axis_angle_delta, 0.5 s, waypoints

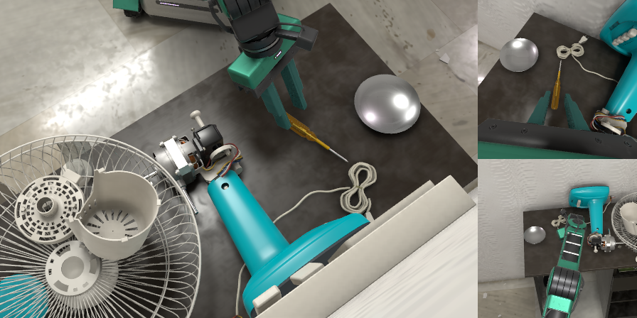R 994 387 54, 19 36 -91, 88 -47 0, 36. Camera 1404 372 901, -34 -6 -94, -17 98 0

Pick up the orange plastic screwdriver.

position: 0.1 0.6 -3.6; rotation: -0.25 -0.72 -0.65 0.1
